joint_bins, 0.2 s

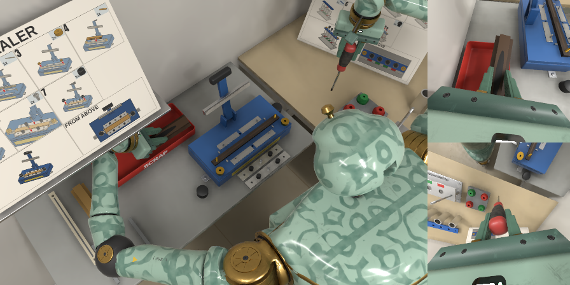R joints 153 61 -116 110 -106 128 -128, 410 -316 285, 0 0 -100, 78 63 0, 29. L joints 73 48 -60 81 -91 81 -94, 584 194 73, 10 -74 -66, -99 -2 -13, 24. Torso joints 268. Base. Camera 1 392 1096, 41 -27 -87, -55 -83 1

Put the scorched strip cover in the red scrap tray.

128 128 128 128 128 128 128 1 137 123 120 108 123 139 122 0 128 128 128 128
